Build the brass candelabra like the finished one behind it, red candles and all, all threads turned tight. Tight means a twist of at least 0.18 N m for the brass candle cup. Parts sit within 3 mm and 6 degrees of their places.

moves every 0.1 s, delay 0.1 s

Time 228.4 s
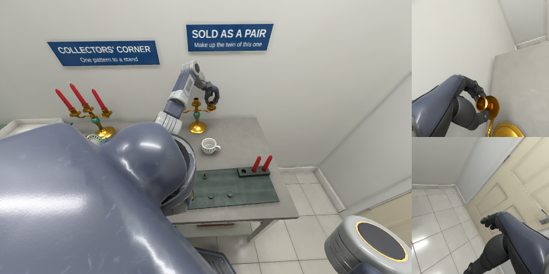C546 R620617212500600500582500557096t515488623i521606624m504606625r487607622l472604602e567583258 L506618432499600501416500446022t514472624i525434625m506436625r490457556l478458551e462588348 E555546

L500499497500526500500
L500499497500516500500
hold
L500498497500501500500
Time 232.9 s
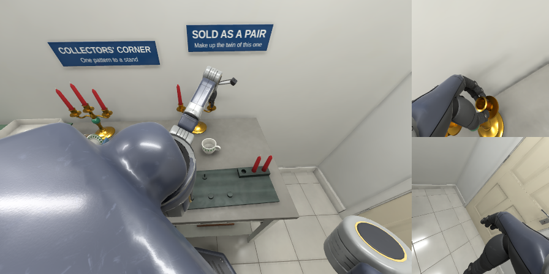C546 R620617212500600500582500557096t515488623i521606624m504606625r487607622l472604602e567583258 L506619431500600500497500400022t515471624i524433625m506434625r490459559l479460553e472600343 E555546

L500499498499552500500
L500499498499552500500
L500498497500547499500t501491498m500506498r500499499l500499499
L500498497500541499500
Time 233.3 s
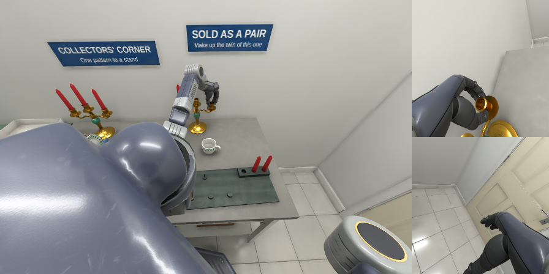C546 R620617212500600500582500557096t515488623i521606624m504606625r487607622l472604602e567583258 L506619431499600500428499430022t514471624i524434625m506434625r490459557l478459551e467596345 E555546

L501498497499533499500
L501498497499518500500r499498499
hold
hold
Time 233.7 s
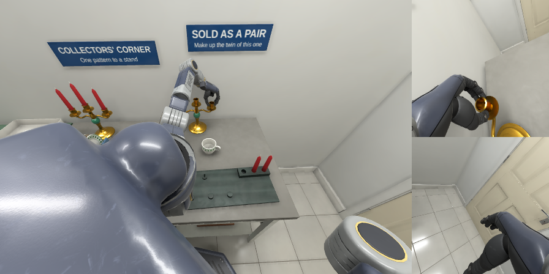C546 R620617212500600500582500557096t515488623i521606624m504606625r487607622l472604602e567583258 L506619431499600501407500462023t514472624i524434625m506435625r490457556l478458551e469585350 E555546

Lt501491498i499505499m500505498
L500498497499496499500t500496499i500502499m500502499
L500498497499482499500t500501500i500499500m500499500r500501500
L500499497500467500500t500502500i500498500m500498500e489531485
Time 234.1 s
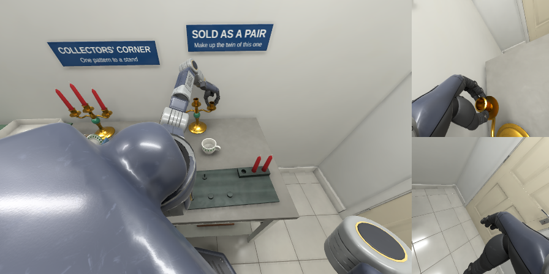C546 R620617212500600500583500556096t515488623i521606624m504606625r487607622l472604602e567583258 L506619431500600500410500457023t514472624i524434625m506434625r489457556l478458550e469585350 E555546

L500499497500457500500t501503500i500497500m500497500
L500498498500453500500t501503500i500497500
L500498499500451500500t500503500r500499500
L501499499500450500500
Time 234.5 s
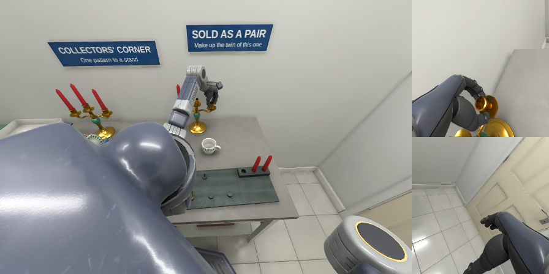C546 R620617212500600500583500556096t515488623i521606624m504606625r487607622l472604602e567583258 L506619431499600500454500411030t514475624i524430625m506430625r490458556l478458551e466598344 E555546

L501499498500450500500t500501500
L501498498500450500500m500499500r500500503l500501504
L501498499500450500500r500501504l500501503e528485511
L500498499500450501500t501500500r500504505l501502506
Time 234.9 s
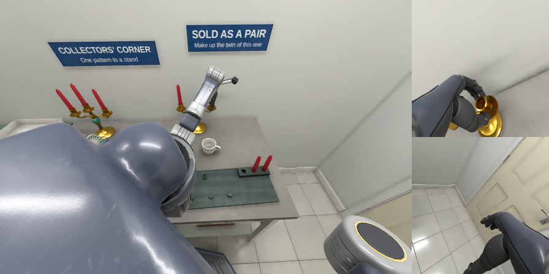C546 R620617212500600500582500557096t515488623i521606624m504606625r487607622l472604602e567583258 L507619431500600500527500404032t514477624i524430625m506430625r490457557l478459552e474600343 E555546

L499498499500453501500r500502505l500500503
L500498498500458500500r500500504l500500503
L500499498500464500500r500500504l500500502
L500499498500477501500r500500502
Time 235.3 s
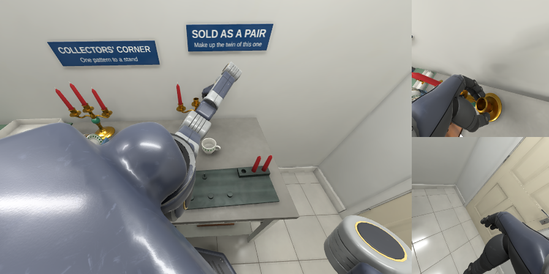C546 R620617212500600500583500556096t515488623i521606624m504606625r487607622l472604602e567583258 L506618431500600500581500442032t515477624i524430625m506430625r490459563l478460557e487589348 E555546

L500498497r500500502
Ll501500501
Lr500500501
Lt500497500i500503500m500504500l501501502
